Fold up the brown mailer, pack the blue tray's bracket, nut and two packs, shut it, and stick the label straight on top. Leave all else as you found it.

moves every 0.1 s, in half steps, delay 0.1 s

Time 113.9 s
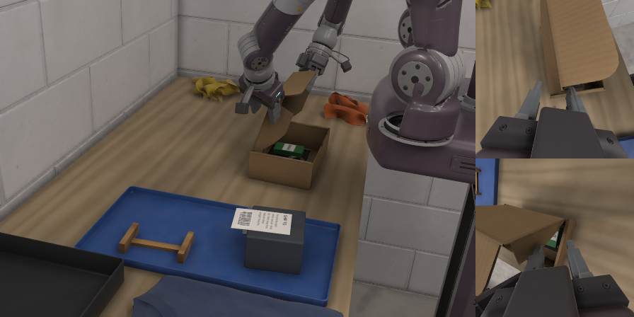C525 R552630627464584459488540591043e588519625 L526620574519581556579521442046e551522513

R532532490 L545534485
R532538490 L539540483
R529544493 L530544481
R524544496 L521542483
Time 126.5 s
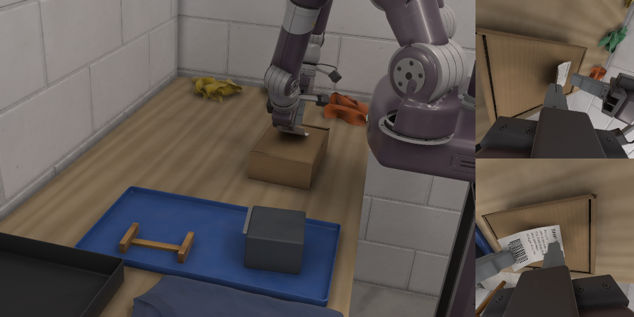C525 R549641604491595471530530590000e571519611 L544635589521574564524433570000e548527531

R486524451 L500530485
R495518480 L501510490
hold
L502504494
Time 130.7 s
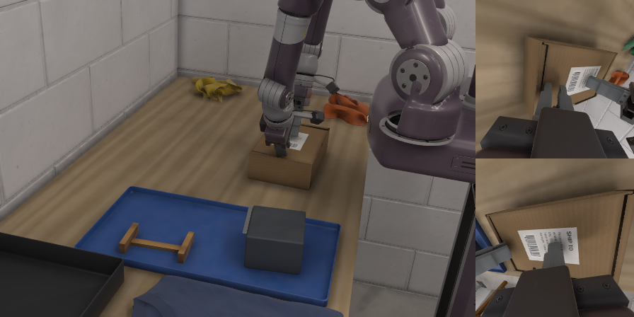C525 R547645600489595470529532590000e568524606 L539643574518582554526443578015e542530528

R530440551506502493534 L506440479490502499530
R546418553507500487500 L512418460482504497500
R567414561507496481540 L523418434472506497527
R577414570507496479534 L525420426466508495500
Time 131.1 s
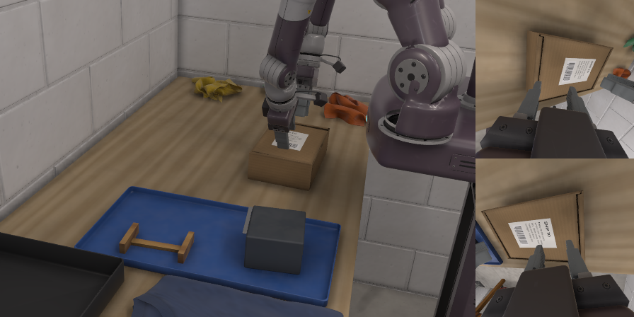C525 R555633612495596472531528591054e575514611 L540631569520587546527450582063e545519525

R573422570507496479500 L522428431469508494500
R548450546506496485500 L514456454478506496500
R520480518 L506484479
R504496501501500496500
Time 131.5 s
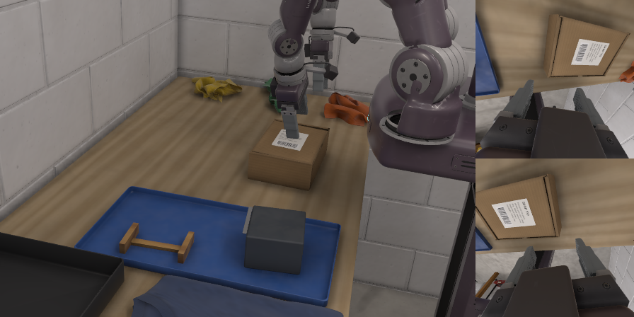C525 R566620623505597476530521593075e585504611 L544619557524593529530465589076e551503519

R501498498
hold
hold
L505498497
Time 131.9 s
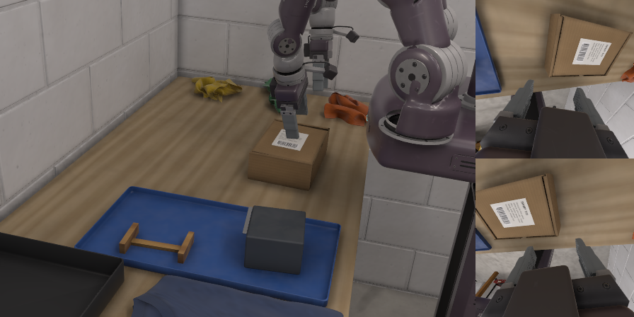C525 R566620623506597476531521593075e585504611 L544619557524593528530465589076e551503519

R503496497 L503498495
hold
hold
hold
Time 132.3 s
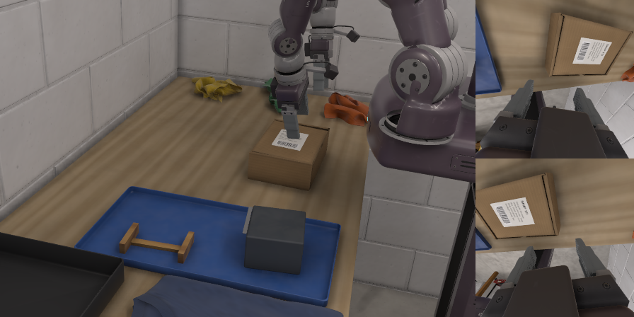C525 R566620623506597476531521593075e585503611 L544619557524593528530465589076e551503519

hold
L502498499
hold
hold
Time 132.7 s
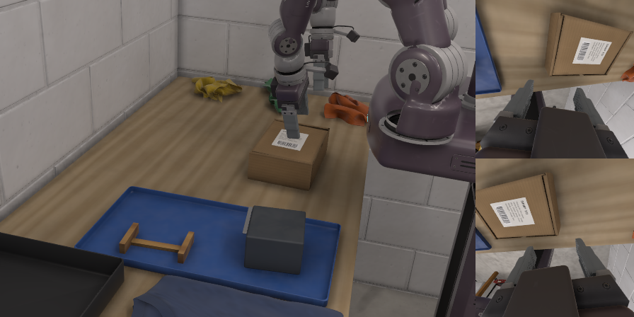C525 R566620623506597476531521593075e585503611 L544619557524593528530465589076e551503519

hold
hold
hold
hold
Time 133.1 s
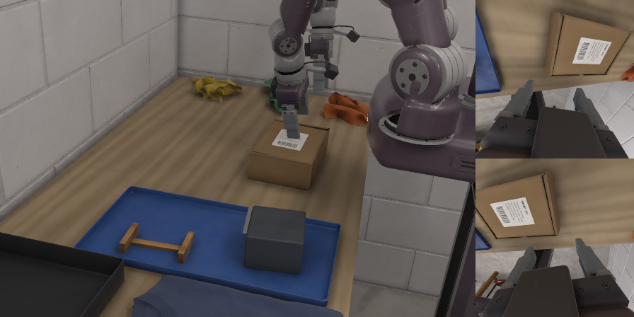C525 R566620623506597476531521593075e585503611 L544619557524593528530465589076e551503519

done
